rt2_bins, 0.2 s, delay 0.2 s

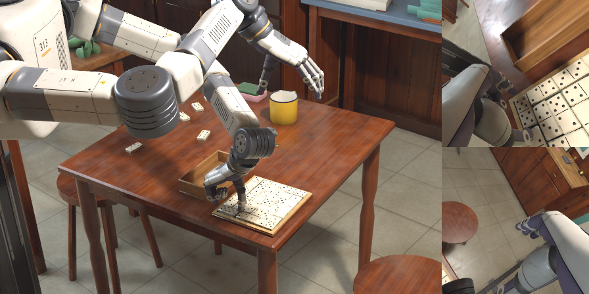R 625 17 375, 0 0 -100, 100 0 0, 96, tips 15 -12 123, 21 106 124, 4 106 125, -13 107 122, -28 104 102. L 474 81 36, 7 -4 -100, 90 -44 7, 38, tips 15 -10 124, 15 -83 126, 6 -44 73, -10 -41 64, -22 -40 58. Base. Camera 687 -1289 983, -14 86 -49, 99 13 -5

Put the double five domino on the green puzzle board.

0 128 128 128 128 128 128 0 128 128 128 128 128 128 128 128 128 128 128 128 128 128 128 146 131 144 129 131 151 155 128 128 128 128 128 128 128 128 128 128 129 128 129 128 129 128 128 128
